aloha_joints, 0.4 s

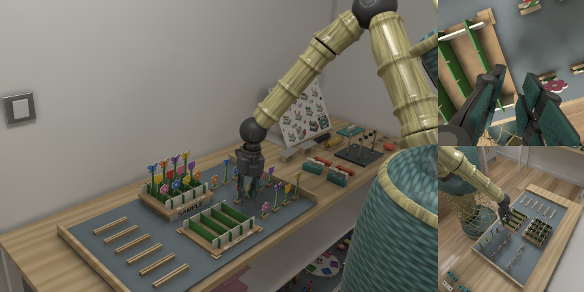R joints 145 25 9 122 -50 -35 83, 617 -282 118, 0 0 -100, -71 -71 0, 24. Torso joints 614. Base. Camera 53 749 833, 50 -75 -42, -82 -57 5
[2.539, 0.439, 0.159, 2.129, -0.879, -0.605, 1.447, 0.21, 0.614, 0.000, 0.000, 0.000]

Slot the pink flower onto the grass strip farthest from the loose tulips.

[2.571, 0.406, 0.086, 2.153, -0.805, -0.551, 1.654, 0.21, 0.614, 0.000, 0.000, 0.000]
